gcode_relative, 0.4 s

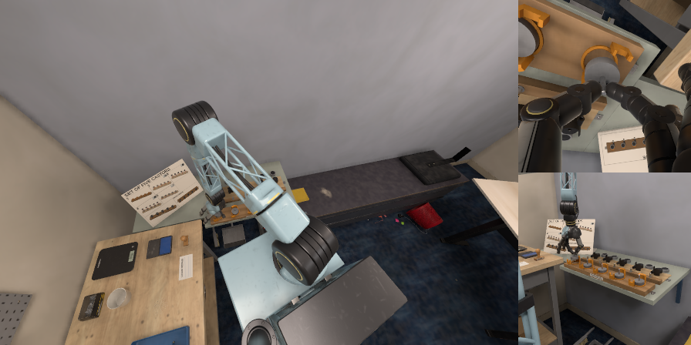R 584 191 966, 19 11 -98, -12 99 9, 2, tips 0 -15 175, 30 96 176, 0 10 178, -30 95 176. Base. Camera 6 169 2048, 54 -28 -79, -47 -89 0

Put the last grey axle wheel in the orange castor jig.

G91 G1 X2.9 Y-0.1 Z-25.5 A0.0 B0.0 C0.0 S1.5
M100 (thumb) 0.0 -10.2 3.5
M100 (middle) 0.0 15.6 6.6
